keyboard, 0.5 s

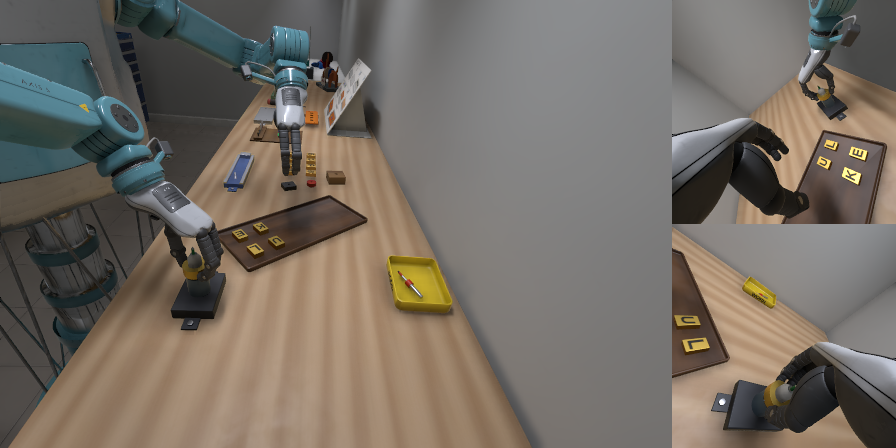R -190 349 401, 0 100 0, 91 0 -41, 31, tips 14 23 124, 21 69 126, 4 69 125. L -76 253 623, 0 100 0, -25 0 97, 59, tips 15 -10 124, 21 -84 126, 4 -84 125. Base. Camera 423, 5 53 84, 100 -9 0

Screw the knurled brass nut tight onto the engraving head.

R> e16 z4 thumb -4 -18 3 index 1 12 2 middle -1 6 1
